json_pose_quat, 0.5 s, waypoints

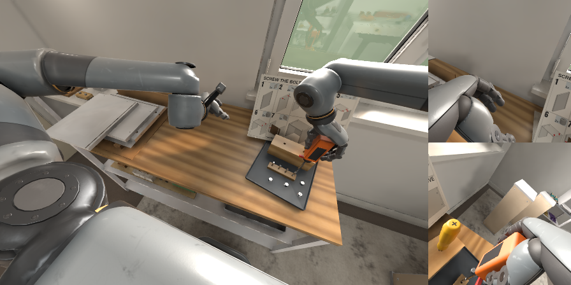R 524 -169 975, -1 2 -100, -2 -100 -2, 36, tips 17 21 123, 26 73 125, 6 74 124, -14 66 121. L 522 169 1027, 52 -48 -71, -68 -74 0, 49, tips 17 -14 124, 27 -79 125, 6 -80 125, -16 -81 121. Base. Head 23 51. Camera 121 29 1374, 58 24 -78, 39 -92 0
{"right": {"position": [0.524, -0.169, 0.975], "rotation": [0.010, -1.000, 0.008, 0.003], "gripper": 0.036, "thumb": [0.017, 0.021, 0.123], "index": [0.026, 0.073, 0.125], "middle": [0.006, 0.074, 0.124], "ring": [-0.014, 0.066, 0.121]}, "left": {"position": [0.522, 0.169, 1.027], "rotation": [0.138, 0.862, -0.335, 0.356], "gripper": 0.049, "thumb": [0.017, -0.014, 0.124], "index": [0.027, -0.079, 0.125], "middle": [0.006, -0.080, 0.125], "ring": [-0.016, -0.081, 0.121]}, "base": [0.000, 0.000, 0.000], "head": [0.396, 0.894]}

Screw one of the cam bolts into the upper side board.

{"right": {"position": [0.522, -0.169, 1.030], "gripper": 0.021, "thumb": [0.023, 0.055, 0.112], "index": [0.024, 0.050, 0.118], "middle": [0.006, 0.062, 0.121], "ring": [-0.015, 0.067, 0.121]}, "left": {"position": [0.521, 0.169, 1.031], "gripper": 0.050, "index": [0.026, -0.080, 0.125]}}
